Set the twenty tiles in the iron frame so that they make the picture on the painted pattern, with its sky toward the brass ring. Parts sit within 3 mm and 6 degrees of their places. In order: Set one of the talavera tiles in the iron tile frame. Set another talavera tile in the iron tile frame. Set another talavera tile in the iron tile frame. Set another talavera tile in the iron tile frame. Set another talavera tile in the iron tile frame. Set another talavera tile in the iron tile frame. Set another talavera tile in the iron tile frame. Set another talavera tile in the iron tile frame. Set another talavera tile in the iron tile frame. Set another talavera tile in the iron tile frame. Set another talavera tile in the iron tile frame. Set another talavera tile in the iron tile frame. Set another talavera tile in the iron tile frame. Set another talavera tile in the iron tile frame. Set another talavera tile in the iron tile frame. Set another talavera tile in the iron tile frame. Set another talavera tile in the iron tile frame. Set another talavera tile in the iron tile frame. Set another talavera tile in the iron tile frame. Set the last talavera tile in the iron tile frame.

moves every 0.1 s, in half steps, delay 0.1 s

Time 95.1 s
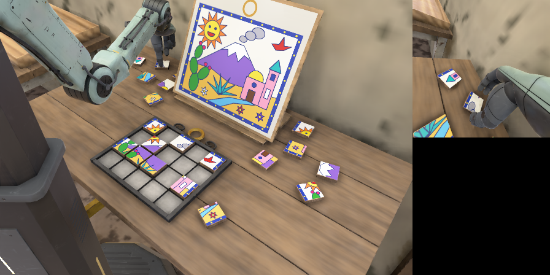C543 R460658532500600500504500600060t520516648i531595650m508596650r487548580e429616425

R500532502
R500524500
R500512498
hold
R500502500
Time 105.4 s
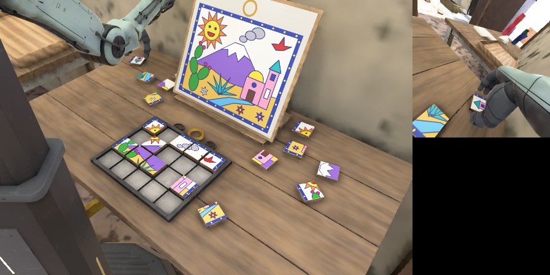C543 R436654535500600499407500536059t520517648i531595650m508595650r487548580e435600449

R493512515500488500500
R493512509
R494510506
R498508504
hold
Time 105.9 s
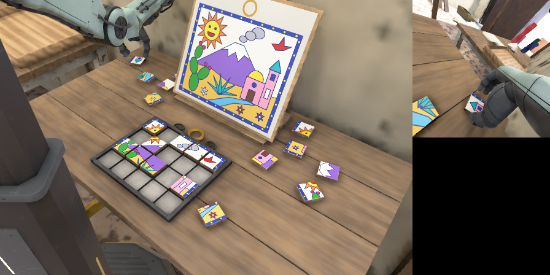C543 R434658539500600499403500524059t520517648i531595650m508595650r487548580e436593456

R500500500
hold
hold
R500512498
R498526496
R500530496
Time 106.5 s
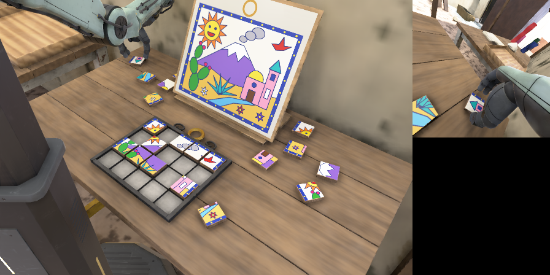C543 R434659539500600500403500525059t520517648i531595650m508595650r487548580e436593456

R500526498
R500516500
hold
Ri500501500
R500502500
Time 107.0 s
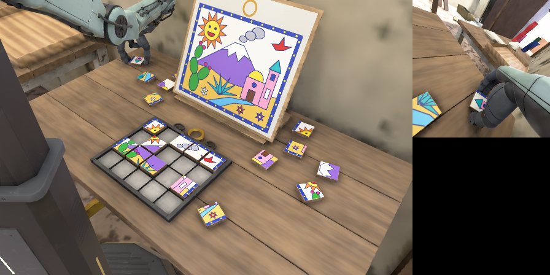C543 R434664538500600500403500525059t520517648i531595650m508595650r487548580e436592456

Rt500501500i500499500
Rt500504500i500496500m500496500
Rt500508500i500492500m500493500
Rt500511500i500490500m500490500
R500504500t500503500i499499500m500499500
Rt500507499i499498499m500499499r500500498
Rt501512498i499496499m499497499r500500496
Rm499495499
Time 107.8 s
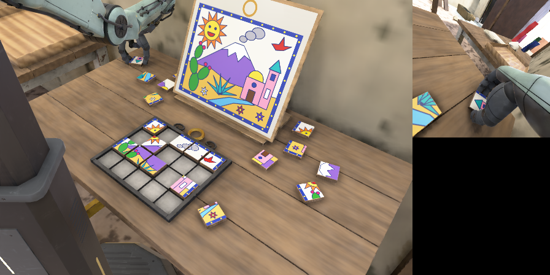C543 R434664538500600500403500525049t520521649i531590650m509590650r487548579e436592456

Rt501513498i500493499m500494499r500500496
Rr500500497
Rr500500497
Rt500513498r500501497
R500492498
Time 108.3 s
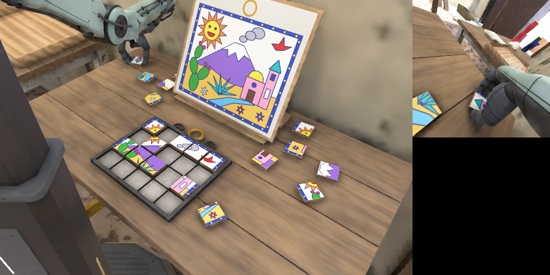C543 R434664538500600500403500525047t520523648i531589650m508589649r487548573e436592457

R500478498r500501497
R503464492502504500500
R509458479500508500500r500501497
R516464465500514500500
R523474452500520500500
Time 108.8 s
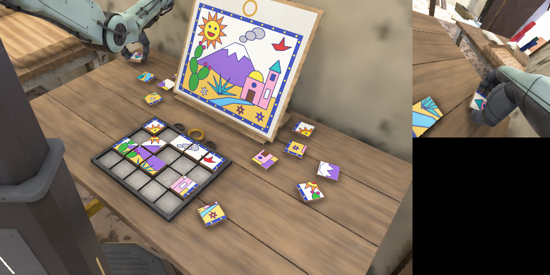C543 R435658536500600500404500528047t519523648i531589650m509590650r487550569e436597452

R528486440498526500500m499494498r500502499
R531494430498532500500
R535498421500536502500
R538500413500542502500
R542502407498548500500
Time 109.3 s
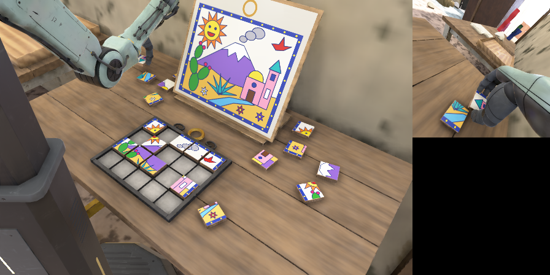C543 R443654519500600501415500552047t519523648i531589650m508589649r487552567e434612431

R543502403498552500500
R545502401498556500500
R545502399498558500500
R545502399498560500500
R543502401498562498500
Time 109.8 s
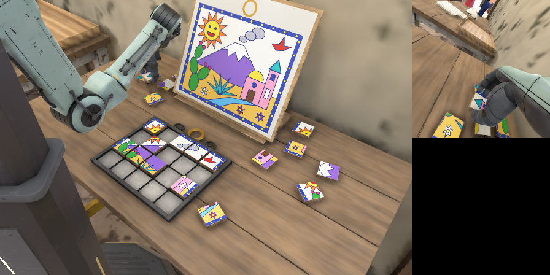C543 R455654492499600501451499587047t519523648i531589650m508589649r487552567e424623403

R543500405498564498500
R542500409498564500500
R542502411498564498500
R540502413498564498500
R538502415498564498500
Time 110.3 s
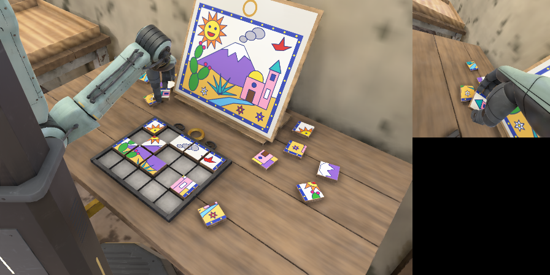C543 R466654466499600501509499600047t519523648i531589650m508589649r487552567e407625383

R538502417498562498500
R536500419498562498500
R537500421498564498500
R535502423498564498500
R535502425498564498500
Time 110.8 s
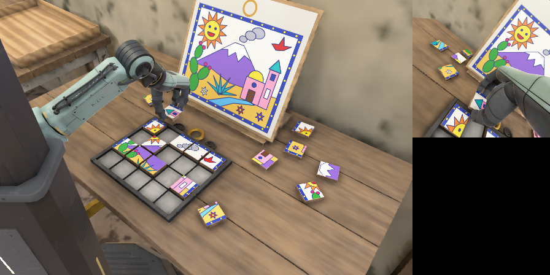C543 R476654444499600501564500577047t519523648i531589650m508589649r487552567e391623374

R535500427498564498500
R533500430498564498500
R531500430496564498500
R531500432496564500500t502513498i499494499m500494499
R533500433498564500500
